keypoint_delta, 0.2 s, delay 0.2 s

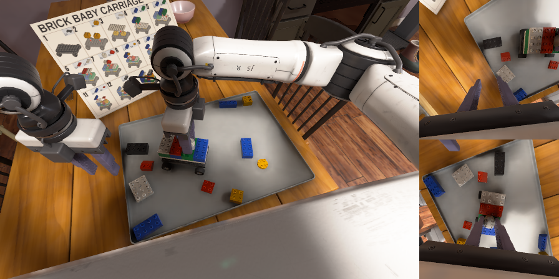R -55 432 269, 0 100 0, 14 0 99, 30. L -256 425 192, 0 100 0, 100 0 -3, 44. Base. Head -14 57. Camera 1291, 0 84 55, 100 0 0

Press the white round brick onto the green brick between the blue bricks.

R501502500504500530495500471 L500500500 B500500500
